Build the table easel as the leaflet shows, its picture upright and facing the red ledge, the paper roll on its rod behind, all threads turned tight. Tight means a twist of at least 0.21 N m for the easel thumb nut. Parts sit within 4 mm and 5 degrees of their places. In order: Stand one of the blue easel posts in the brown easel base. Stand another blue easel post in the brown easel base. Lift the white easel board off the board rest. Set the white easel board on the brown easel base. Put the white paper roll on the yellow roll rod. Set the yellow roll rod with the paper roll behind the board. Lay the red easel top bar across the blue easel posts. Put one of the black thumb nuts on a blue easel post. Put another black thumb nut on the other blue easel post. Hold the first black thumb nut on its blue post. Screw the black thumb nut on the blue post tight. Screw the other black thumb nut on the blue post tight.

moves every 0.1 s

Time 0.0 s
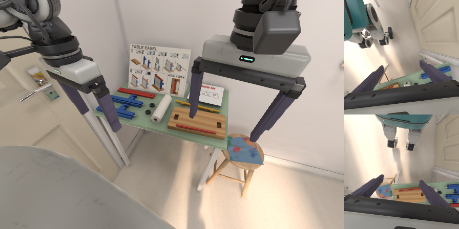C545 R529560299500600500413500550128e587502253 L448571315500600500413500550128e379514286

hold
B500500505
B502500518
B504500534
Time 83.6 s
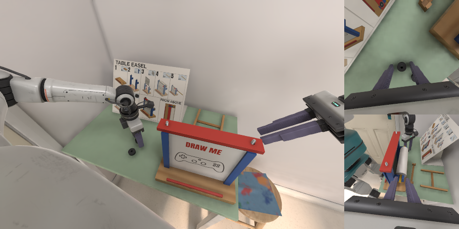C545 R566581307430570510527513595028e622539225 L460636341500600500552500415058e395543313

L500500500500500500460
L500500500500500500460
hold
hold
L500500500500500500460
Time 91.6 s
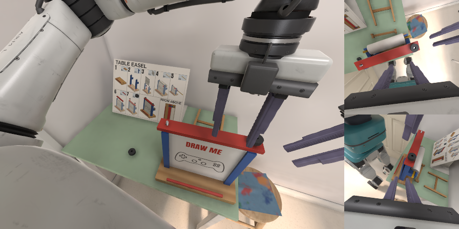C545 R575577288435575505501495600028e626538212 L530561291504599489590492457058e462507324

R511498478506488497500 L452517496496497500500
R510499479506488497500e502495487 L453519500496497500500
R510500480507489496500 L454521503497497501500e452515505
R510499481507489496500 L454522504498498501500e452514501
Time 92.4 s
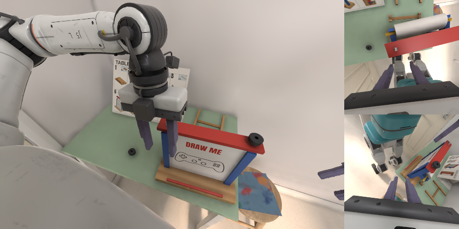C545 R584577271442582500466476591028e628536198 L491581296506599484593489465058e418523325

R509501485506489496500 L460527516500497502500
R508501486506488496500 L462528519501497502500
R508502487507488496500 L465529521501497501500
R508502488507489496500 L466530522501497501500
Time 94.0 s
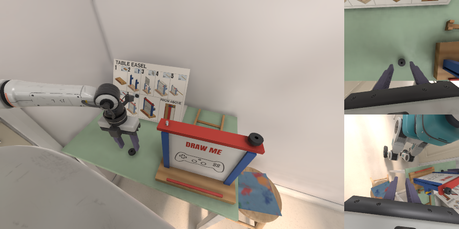C545 R592578258456590501426463557028e627537185 L455625325500600500598500481058e385541303

hold
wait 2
L500509500
L500518500
L500521500
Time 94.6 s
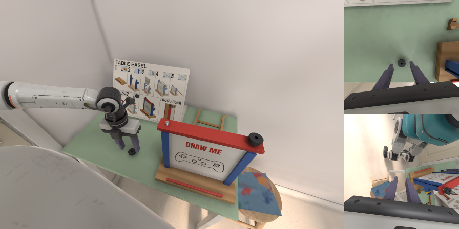C545 R592578258456590501426463557028e627537185 L455629325500600500598500481058e386541304

L500519501
L500515500
L500511500
hold
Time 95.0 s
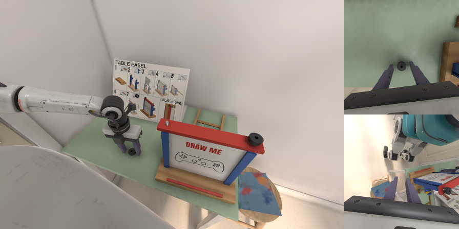C545 R592578258456590501426463557028e627537185 L455636325500600500598500481058e387543305

L500501500
hold
L500500500500500500460
L500500500500500500460
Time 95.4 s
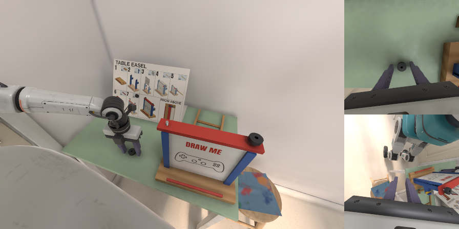C545 R592578258456590501426463557028e627537185 L455636325500600500598500481055e387543305

L500500500500500500460
L500500500500500500460
L500500500500500500490
L500500500500500500490
L500500500500500500490
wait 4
R495498503501497499524 L500490500
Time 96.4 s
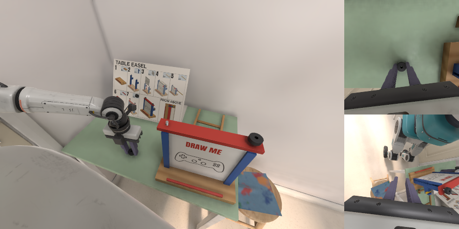C545 R592578258456590501426463557028e627537185 L455636325500600500598500481030e387543305

R491496508502494497500 L501479500500498500500
R486494512502491496500 L502472499500493500500
R482492516503488496500 L505467499499487500500
R479490519504486496500 L510461498499484500500
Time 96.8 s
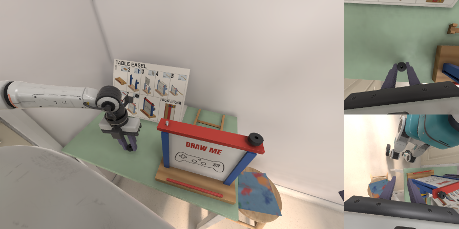C545 R586575263460592498418465545052e628535194 L456625325501600500600499492030e386541304

R478488520504486495500e500497519 L514457496500483501500e507491508
R477487521504486495500e495488537 L517456495500484501500e510489514
R476486522503485494500 L520455494500484500500
R476485523503485494500 L522457493499485500500
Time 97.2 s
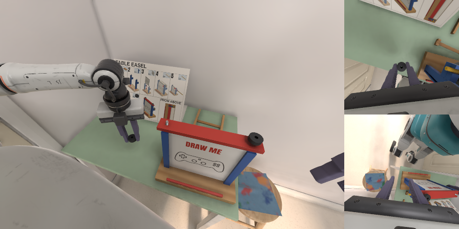C545 R576569272469595495407471524052e626530211 L464605322500600501599500517030e390537308

R476484522504486495500 L523457493499485500500
R477483522504486495500 L524457493499485500500
R477484522504486495500 L524458492500485500500
R477484521504486495500e481480531 L525459492500485500500e527477516
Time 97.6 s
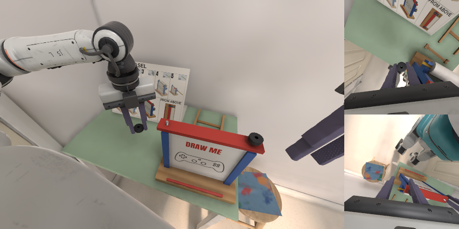C545 R566562282478597495402478501052e619524228 L474586319500600500592500539030e400530317

R479485520504486495500e479473525 L526459491500485500500
R481487518503486494500e479476523 L527460490499485500500
R482490517503486494500e480484522 L528461490499484500500
R485494516504486495500 L529463491500484499500
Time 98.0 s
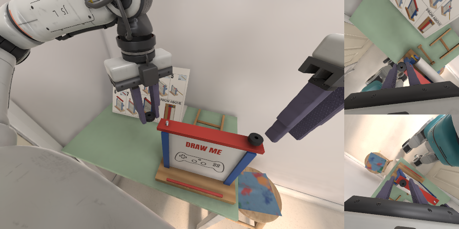C545 R557557290488599495403487479052e610515239 L486568315500600500581501559030e414519322

R488498513504486495500 L528466490500484500500e530471502
R491502509503486495500 L526473490500484500500e525469497
R494506507503488495500 L522482492500486499500e519472494
R496509505502490496500 L515497495500491499500e510481494
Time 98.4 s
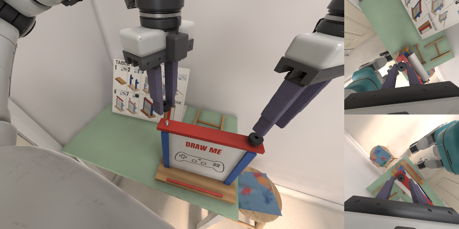C545 R553557295496600498409496459052e604513245 L497556311500600500565500576030e425506322

R498510503502492497500 L509509497500495500500
R499510502501495498500 L504513498
R500510501501497499500 L501511499
R500510500 L500507500500500499500
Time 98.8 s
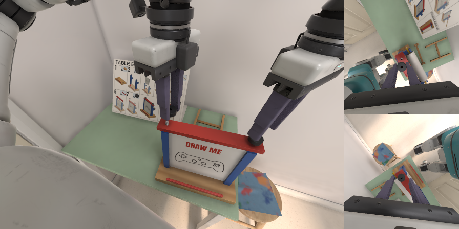C545 R552561296500600500413500451052e604515246 L500560310499600500561500579030e427504322

R500507500
R500504500
hold
hold
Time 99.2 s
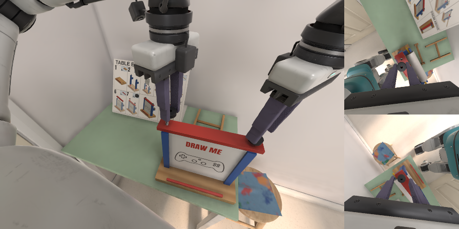C545 R552564296500600500413500451052e605516246 L499561310500600500561500579030e426505322

hold
hold
R500504500 L497506504
R500508500 L493512507
R500510501 L493513506
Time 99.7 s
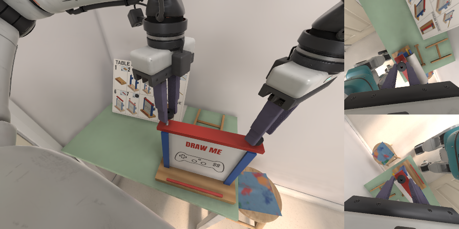C545 R552566296500600500413500451052e605517246 L498564312500600500561500579030e424507322

R500510501 L496511504
R500509500 L499509501
R500508500 L500507500
R500506500 L500505500
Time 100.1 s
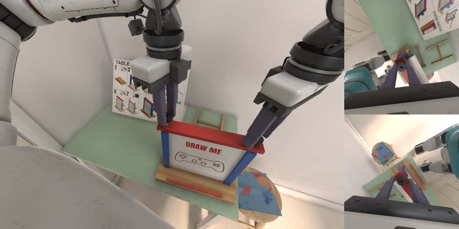C545 R552570296500600500413500451052e605519246 L497568312500600500561500579030e423509323

R500504500 L500504500
R500503500 L500503500
L500503500
L500503500
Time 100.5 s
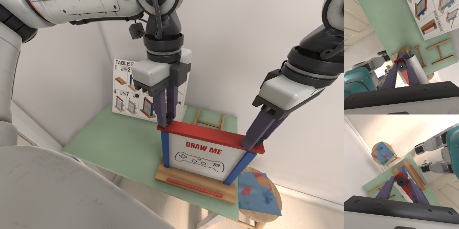C545 R552571296500600500413500451052e606520246 L497569312500600500561500579030e423509323

L500503500
hold
hold
hold
R500501500500500499460
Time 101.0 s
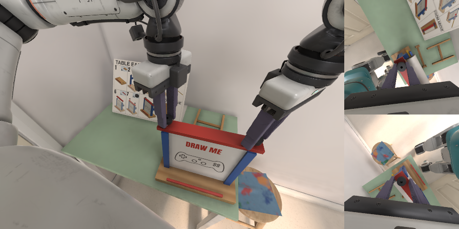C545 R552571296500600500413500451052e606520246 L497570312500600500561500579030e423510323

R500501500500500499460
R500501500499500500460
hold
R500500500500500500462
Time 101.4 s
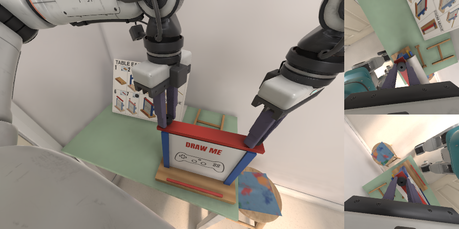C545 R552571296500600499413500451030e605520246 L497570312500600500561500579030e423510323

R500500500
hold
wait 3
R500501500
R500502500500504500500
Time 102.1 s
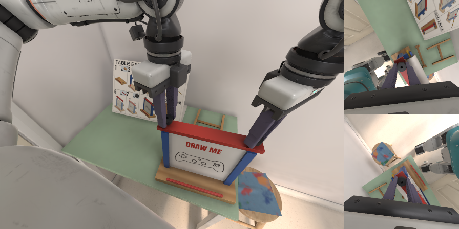C545 R552571296500600500413500451030e605520246 L497570312500600500561500579030e423510323

R500502500500522500500
R500502500500542500500e500492497
R500502500500552500500
R500502500501554500500
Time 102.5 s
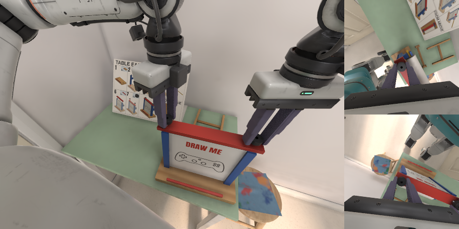C545 R552571296501600499401501511030e605517246 L497570312500600500561500579030e423510323

R500502500501554500500
R500502501501554500500
R500502501501554500500e500490495 L500502501
R500502501501554501500 L500504501500504500500
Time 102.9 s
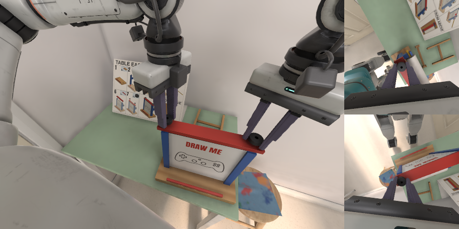C545 R552571296501600499440501580030e605513244 L497570312500600500562500579030e423510323

R500502501501554501500 L500503500500521501500
R500502501501554500500 L500502500501540500500
R500502501501554500500e499488495 L500502501501548500500e501506502
R500502501501554500500 L499502501500550500500
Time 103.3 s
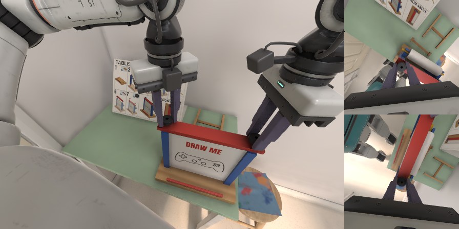C545 R552571296501600499516501599030e604509243 L497570312500600500595500532030e424512324

R500502501502554500500 L500502501500550500500
R500502501502554500500 L500501501501550501500
R500502501502554500500e497487494 L500501501501551501500e503506503
R500502501501554500500 L499502501500551501500
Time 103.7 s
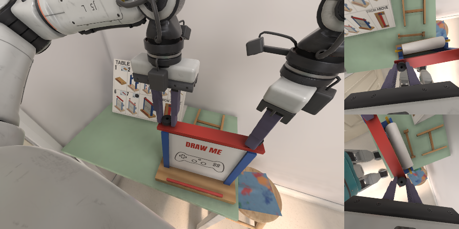C545 R552571296500600499583500556030e603504241 L497570312500600500591500458030e424516326

R500502501501554499500 L499502501500550501500
R500502501501554499500 L499502501500549501500
R501502501501554499500e494485494 L499501501501549501500e503505502
R501502500501554499500 L499501501501550501500
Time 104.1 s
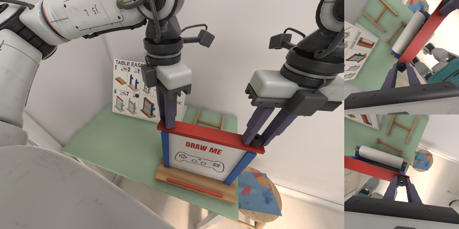C545 R552571296500600499598500479030e600499239 L497570312501600499537499407030e425519327

R500502500501554499500 L499501501501550501500
R500502501500554500500 L500501501501550501500
R500502501500554500500e490484495 L500501501501550501500e504504502
R500502501501553500500 L500501501501549501500
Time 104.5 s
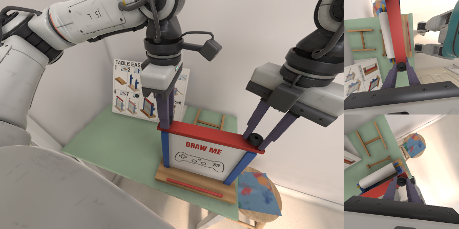C545 R552571296500600499552499414030e596493237 L497571312500600499463499407030e426522328

R500502500501553500500 L500501501501549500500e502503501
R500502501501554500500 L500501501501550500500e499497499
R500502501501554500500 L500501501501550500500
R500502501501554500500 L500501501501550500500e502503501
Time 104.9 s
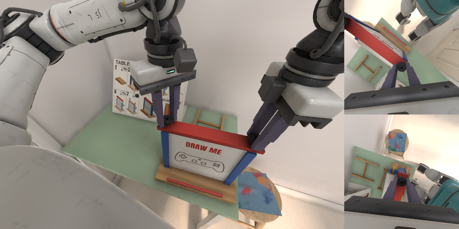C545 R552571296500600499474499403030e591486235 L497571312500600499410500457030e426523328

R500502501501554500500 L500501501501550500500e500499500
R500502501501550499516 L500501501501549500500e499496499
R500500501501531499500 L500501501501549501500
R500499501501511500500 L500501501500550501500e503505502
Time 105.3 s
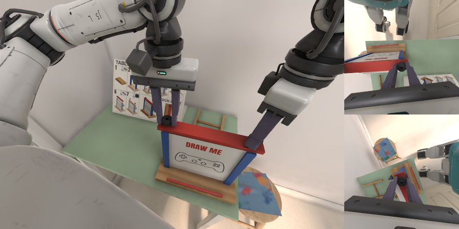C545 R552571296500600499425500434042e585481233 L497571312500600500405500530030e426523328

L500501500500550501500e500496499
R500499500500496500500 L499501500501550501500
R500499500500477500500 L499501500501550501500e502501501
R500500501500457500500 L499501501501549501500
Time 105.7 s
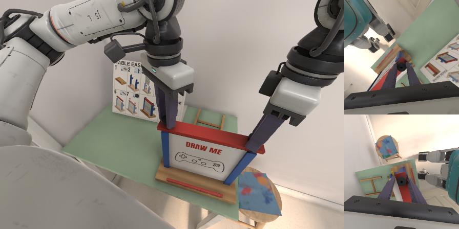C545 R552571296500600500443500418046e587482233 L497571312501600499452501587030e426523328

R500501500500448500500 L500501501501549501500
R500501500500446500500 L500501501501546501516
R500500500500446500500 L500501501501529501500
R500500501500447500500 L499500501
